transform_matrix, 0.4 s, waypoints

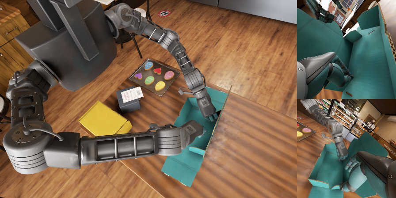R 585 10 164, 2 6 -100, 19 98 6, 44, tips 15 18 125, 21 76 126, 4 76 126, -12 77 122. L 593 202 29, 33 18 -92, -74 66 -14, 0, tips 17 -39 123, 21 -51 126, 6 -50 125, -13 -50 120. Base. Camera 698 -240 839, -45 36 -82, 77 63 -14
right matrix: -0.981 0.194 0.016 0.585 0.194 0.979 0.059 0.010 -0.004 0.061 -0.998 0.164; gripper: 0.044; thumb: 0.015 0.018 0.125; index: 0.021 0.076 0.126; middle: 0.004 0.076 0.126; ring: -0.012 0.077 0.122
left matrix: -0.584 -0.740 0.335 0.593 -0.730 0.659 0.181 0.202 -0.354 -0.139 -0.925 0.029; gripper: 0.000; thumb: 0.017 -0.039 0.123; index: 0.021 -0.051 0.126; middle: 0.006 -0.050 0.125; ring: -0.013 -0.050 0.120
base: 0.000 0.000 0.000

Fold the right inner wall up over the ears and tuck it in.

right matrix: -0.989 0.147 0.018 0.599 0.148 0.981 0.128 -0.076 0.001 0.129 -0.992 0.192; gripper: 0.028; thumb: 0.015 0.026 0.124; index: 0.021 0.071 0.125; middle: 0.004 0.073 0.125; ring: -0.012 0.074 0.122
left matrix: -0.585 -0.743 0.325 0.590 -0.733 0.656 0.180 0.202 -0.347 -0.133 -0.928 0.023; thumb: 0.024 -0.073 0.105; index: 0.018 -0.026 0.113; middle: 0.005 -0.039 0.119; ring: -0.012 -0.047 0.118
